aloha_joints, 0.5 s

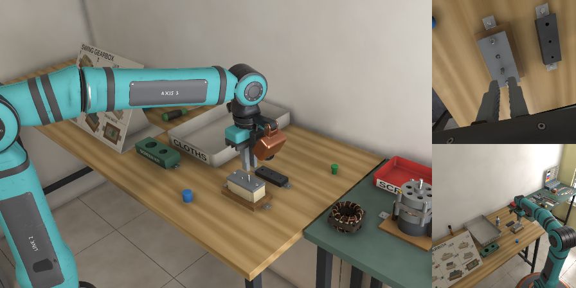R joints 21 -6 109 0 77 75, 550 -191 114, -1 0 -100, 99 -11 -1, 14. Camera -139 -850 762, 57 64 -52, 71 -70 -9
[0.372, -0.111, 1.904, -0.002, 1.352, 1.311, 0.13]

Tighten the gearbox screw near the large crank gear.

[0.345, -0.124, 1.908, 0.002, 1.354, 0.190, 0.16]
